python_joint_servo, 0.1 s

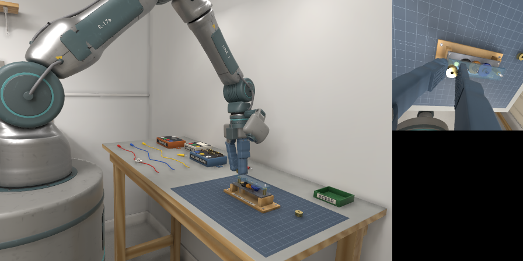R joints -1 40 101 -15 41 -167, 590 -34 80, -1 -17 -99, -1 -99 17, 18. Torso joints 243. Base. Camera 35 -644 344, 52 84 -17, 85 -52 4
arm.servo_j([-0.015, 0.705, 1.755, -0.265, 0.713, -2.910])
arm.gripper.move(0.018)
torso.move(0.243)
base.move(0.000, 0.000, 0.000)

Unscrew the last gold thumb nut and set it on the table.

arm.servo_j([-0.015, 0.697, 1.754, -0.262, 0.722, -2.910])
arm.gripper.move(0.000)
